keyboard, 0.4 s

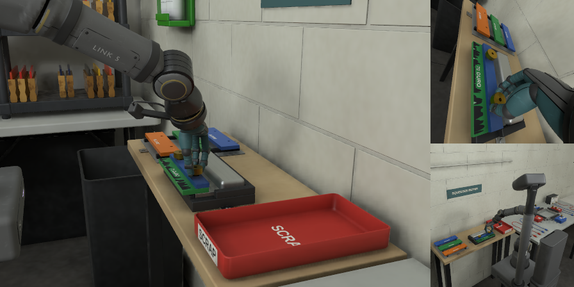R -39 279 808, 0 100 -1, 37 1 93, 19, tips 13 23 104, 20 54 105, 5 55 105. Base. Camera 342, 0 27 96, 100 0 0

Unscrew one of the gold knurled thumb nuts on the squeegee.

> s1 q44 x15
